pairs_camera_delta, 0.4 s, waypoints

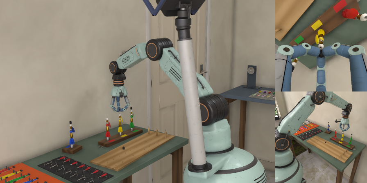R -101 112 1912, 2 98 21, -95 -4 31, 6, tips 0 -11 132, 10 6 132, -10 6 132. Base. Camera 679, -2 -98 -22

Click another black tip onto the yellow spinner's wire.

position x=+0 y=+8 z=+2 grip=-6 thumb thumb_x=+0 thumb_y=+3 thumb_z=-2 index index_x=-5 index_y=-3 index_z=-3 middle middle_x=+5 middle_y=-3 middle_z=-3
